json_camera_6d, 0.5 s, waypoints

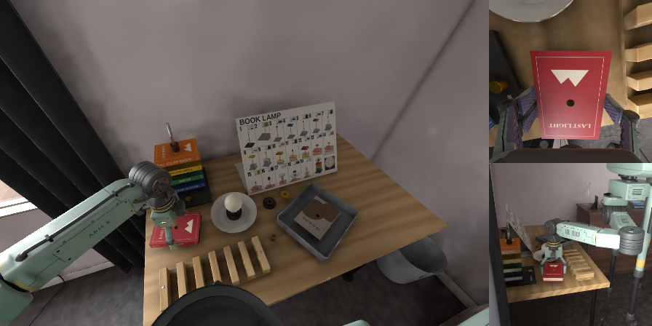R -217 212 614, 0 71 70, 8 70 -71, 99. Base. Head -20 44. Camera 620, 0 -72 -70
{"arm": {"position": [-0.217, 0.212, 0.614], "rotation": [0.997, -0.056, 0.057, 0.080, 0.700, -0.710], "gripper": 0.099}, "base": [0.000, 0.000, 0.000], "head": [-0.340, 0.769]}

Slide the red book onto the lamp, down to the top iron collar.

{"arm": {"position": [-0.218, 0.059, 0.482], "rotation": [0.996, -0.061, 0.065, 0.089, 0.695, -0.714], "gripper": 0.089}, "base": [0.000, 0.000, 0.000], "head": [-0.340, 0.768]}
